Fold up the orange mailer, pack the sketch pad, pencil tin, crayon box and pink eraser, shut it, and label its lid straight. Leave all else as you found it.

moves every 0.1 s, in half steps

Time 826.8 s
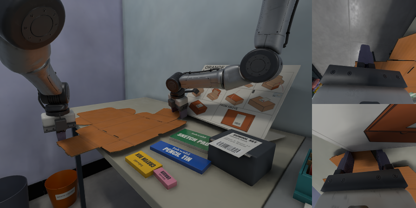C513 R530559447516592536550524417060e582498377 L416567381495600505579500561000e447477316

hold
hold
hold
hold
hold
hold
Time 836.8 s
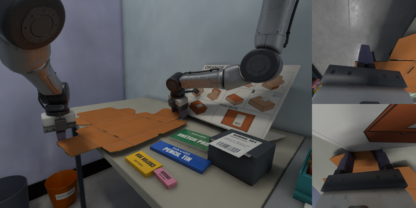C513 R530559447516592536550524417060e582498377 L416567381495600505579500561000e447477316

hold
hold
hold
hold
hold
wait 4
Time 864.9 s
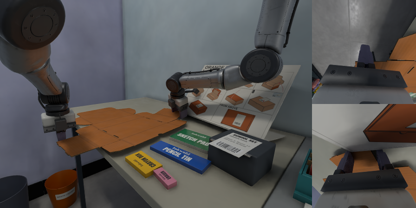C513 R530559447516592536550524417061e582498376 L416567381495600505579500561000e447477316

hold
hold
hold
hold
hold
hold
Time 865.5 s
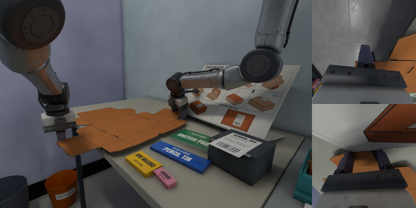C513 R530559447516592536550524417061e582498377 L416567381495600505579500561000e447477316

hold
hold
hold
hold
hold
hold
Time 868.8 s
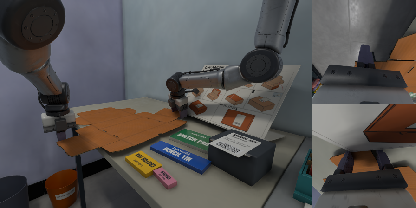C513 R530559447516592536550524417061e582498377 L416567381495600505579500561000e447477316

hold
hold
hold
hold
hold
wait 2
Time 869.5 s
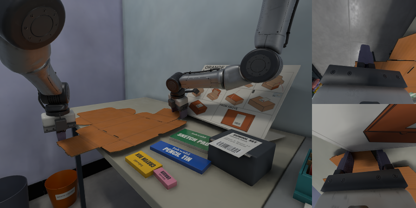C513 R530559447516592536550524417061e582498377 L416567381495600505579500561000e447477316

hold
hold
hold
hold
hold
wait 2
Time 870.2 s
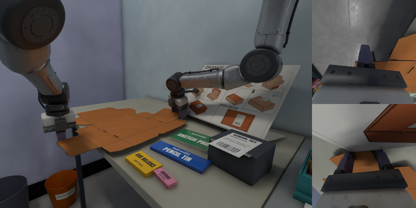C513 R530559447516592536550524417061e582498377 L416567381495600505579500561000e447477316

hold
hold
hold
hold
hold
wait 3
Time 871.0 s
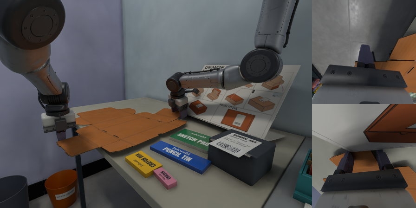C513 R530559447516592536550524417061e582498377 L416567381495600505579500561000e447477316

hold
hold
hold
hold
hold
hold
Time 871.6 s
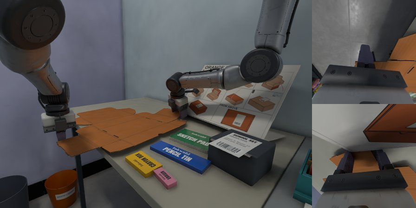C513 R530559447516592537550524417061e582498377 L416567381495600505579500561000e447477316

hold
hold
hold
hold
hold
hold
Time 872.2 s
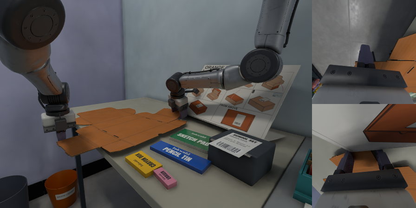C513 R530559447516592537550524417061e582498376 L416567381495600505579500561000e447477316

hold
hold
hold
hold
hold
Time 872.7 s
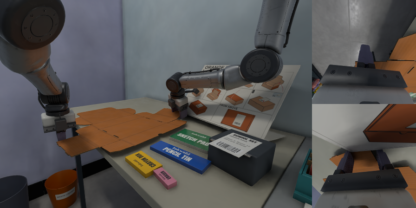C513 R530559447516592536550524417061e582498377 L416567381495600505579500561000e447477316

hold
hold
hold
hold
hold
hold
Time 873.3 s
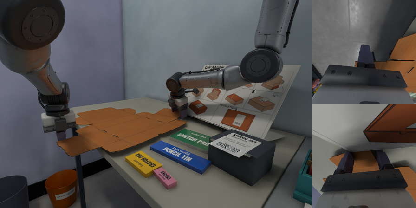C513 R530559447516592537550524417061e582498376 L416567381495600505579500561000e447477316

hold
hold
hold
hold
hold
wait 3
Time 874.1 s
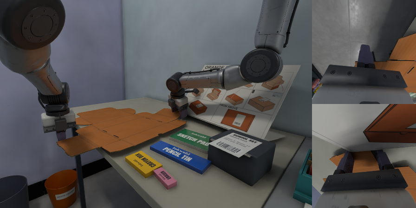C513 R530559447516592536550524417061e582498377 L416567381495600505579500561000e447477316

hold
hold
hold
hold
hold
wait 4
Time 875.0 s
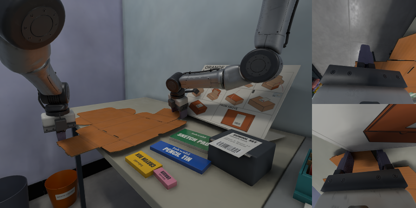C513 R530559447516592536550524417061e582498377 L416567381495600505579500561000e447477316

hold
hold
hold
hold
hold
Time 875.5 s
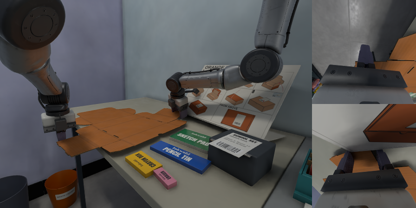C513 R530559447516592537550524417061e582498376 L416567381495600505579500561000e447477316

hold
hold
hold
hold
hold
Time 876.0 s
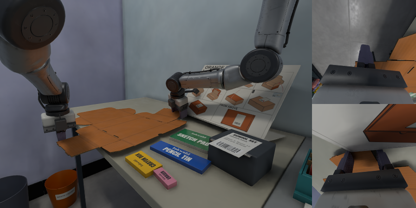C513 R530559447516592536550524417061e582498377 L416567381495600505579500561000e447477316

hold
hold
hold
hold
hold
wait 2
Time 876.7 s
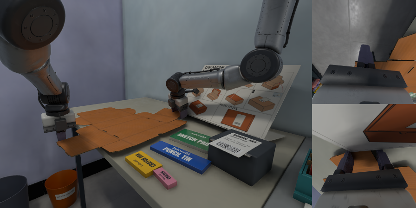C513 R530559447516592536550524417061e582498377 L416567381495600505579500561000e447477316

hold
hold
hold
hold
hold
hold
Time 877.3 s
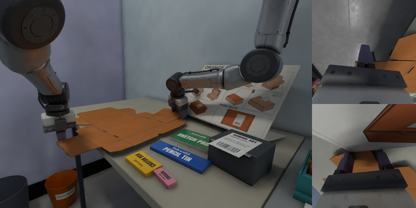C513 R530559447516592536550524417061e582498377 L416567381495600505579500561000e447477316

hold
hold
hold
hold
hold
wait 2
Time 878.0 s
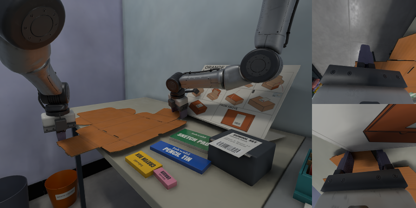C513 R530559447516592536550524417061e582498376 L416567381495600505579500561000e447477316

hold
hold
hold
hold
hold
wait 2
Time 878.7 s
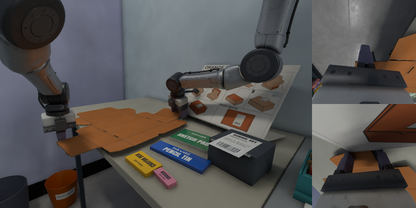C513 R530559447516592537550524417061e582498377 L416567381495600505579500561000e447477316

hold
hold
hold
hold
hold
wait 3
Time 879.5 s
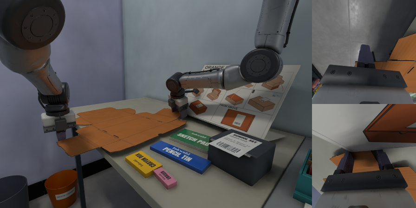C513 R530559447516592537550525417061e582498376 L416567381495600505579500561000e447477316

hold
hold
hold
hold
hold
hold
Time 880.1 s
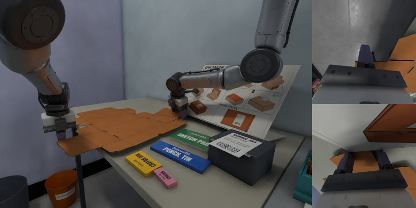C513 R530559447516592537550525417061e582498376 L416567381495600505579500561000e447477316

hold
hold
hold
hold
hold
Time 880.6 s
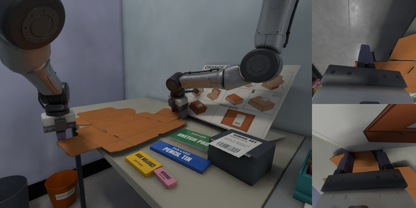C513 R530559447516592536550524417061e582498377 L416567381495600505579500561000e447477316

hold
hold
hold
hold
hold
hold
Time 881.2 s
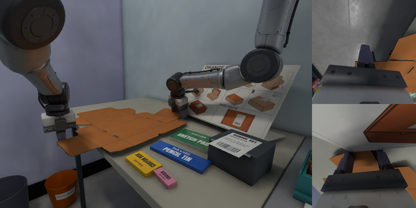C513 R530559447516592536550524417061e582498377 L416567381495600505579500561000e447477316

hold
hold
hold
hold
hold
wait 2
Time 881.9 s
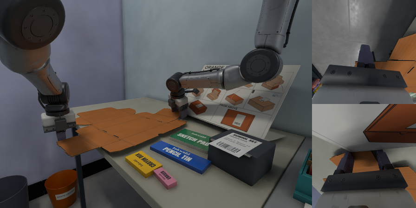C513 R530559447516592536550524417061e582498377 L416567381495600505579500561000e447477316

hold
hold
hold
hold
hold
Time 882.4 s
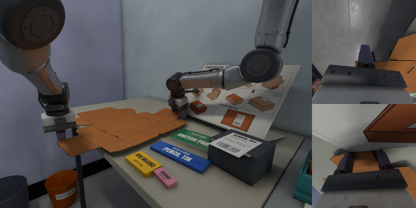C513 R530559447516592536550524417061e582498377 L416567381495600505579500561000e447477316

hold
hold
hold
hold
hold
hold
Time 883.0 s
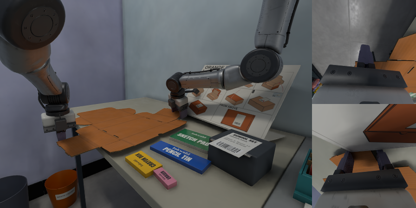C513 R530559447516592536550524417061e582498377 L416567381495600505579500561000e447477316

hold
hold
hold
hold
hold
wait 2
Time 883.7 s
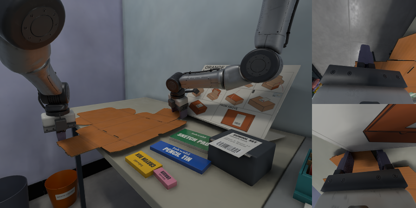C513 R530559447516592537550524417061e582498376 L416567381495600505579500561000e447477316

hold
hold
hold
hold
hold
hold
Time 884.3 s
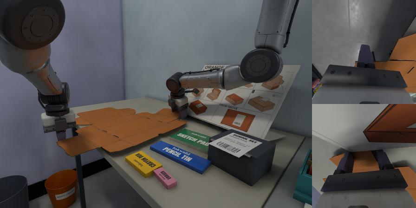C513 R530559447516592536550524417061e582498377 L416567381495600505579500561000e447477316

hold
hold
hold
hold
hold
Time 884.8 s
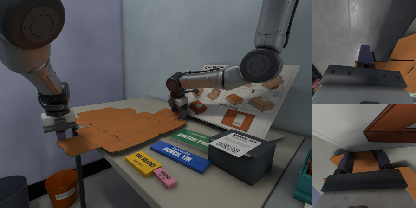C513 R530559447516592536550524417061e582498377 L416567381495600505579500561000e447477316

hold
hold
hold
hold
hold
hold
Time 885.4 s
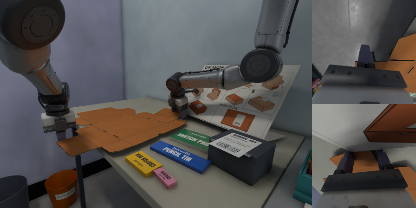C513 R530559447516592536550524417061e582498377 L416567381495600505579500561000e447477316

hold
hold
hold
hold
hold
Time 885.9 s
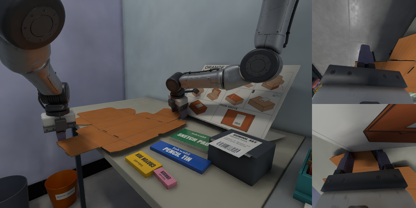C513 R530559447516592536550524417061e582498377 L416567381495600505579500561000e447477316

hold
hold
hold
hold
hold
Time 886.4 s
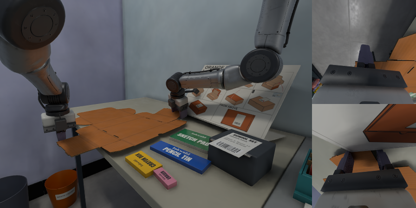C513 R530559447516592537550524417061e582498377 L416567381495600505579500561000e447477316

hold
hold
hold
hold
hold
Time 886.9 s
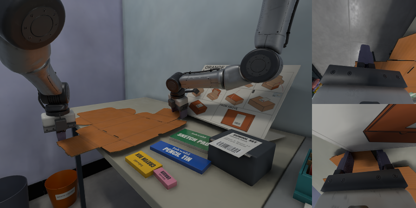C513 R530559447516592537550524417061e582498376 L416567381495600505579500561000e447477316

hold
hold
hold
hold
hold
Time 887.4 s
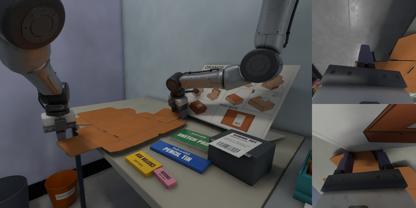C513 R530559447516592536550524417061e582498377 L416567381495600505579500561000e447477316

hold
hold
hold
hold
hold
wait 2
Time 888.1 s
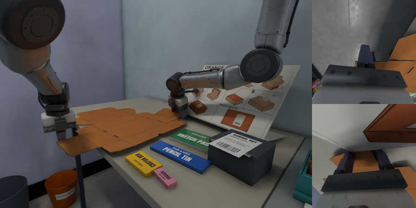C513 R530559447516592536550524417061e582498377 L416567381495600505579500561000e447477316

hold
hold
hold
hold
hold
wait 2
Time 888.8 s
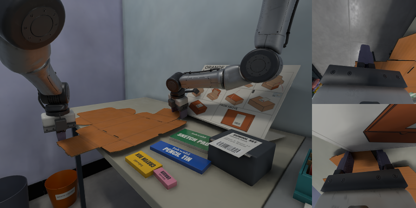C513 R530559447516592536550524417061e582498377 L416567381495600505579500561000e447477316

hold
hold
hold
hold
hold
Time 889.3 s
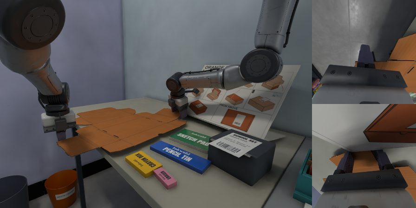C513 R530559447516592536550524417061e582498377 L416567381495600505579500561000e447477316

hold
hold
hold
hold
hold
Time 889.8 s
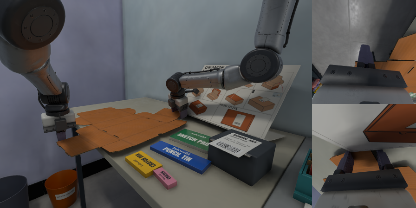C513 R530559447516592537550524417061e582498377 L416567381495600505579500561000e447477316

hold
hold
hold
hold
hold
hold
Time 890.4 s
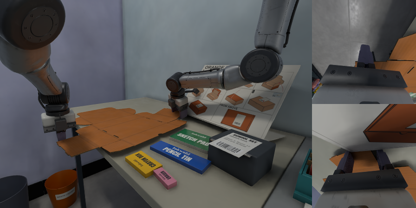C513 R530559447516592536550524417061e582498377 L416567381495600505579500561000e447477316

hold
hold
hold
hold
hold
hold
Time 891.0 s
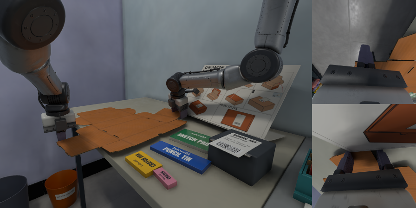C513 R530559447515592536550524417061e582498377 L416567381495600505579500561000e447477316

hold
hold
hold
hold
hold
